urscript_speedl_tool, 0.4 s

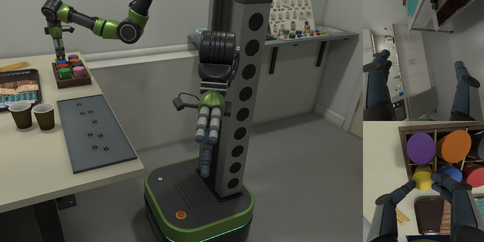R -578 466 1439, 1 100 0, 46 0 -89, 30, tips 0 -23 145, 12 23 146, -12 24 147. L 58 353 487, -14 45 -88, 7 89 45, 126, tips 0 75 145, 12 -74 147, -12 -74 147. Base. Camera 1306, 1 50 87, 100 -3 0

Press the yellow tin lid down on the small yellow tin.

speedl(in_tool([0.001, -0.002, 0.009, 0.00, 0.00, 0.00]), a=5) # right
rq_move(225) # right
set_thumb([0.000, 0.010, -0.002]) # right
set_index([0.000, -0.008, 0.000]) # right
set_middle([0.000, -0.008, 0.000]) # right
speedl(in_tool([0.000, 0.000, 0.000, 0.00, 0.00, 0.00]), a=5) # left
rq_move(0) # left
set_thumb([0.000, 0.000, 0.000]) # left
set_index([0.000, 0.000, 0.000]) # left
set_middle([0.000, 0.000, 0.000]) # left
set_base([0.000, 0.000, 0.000])
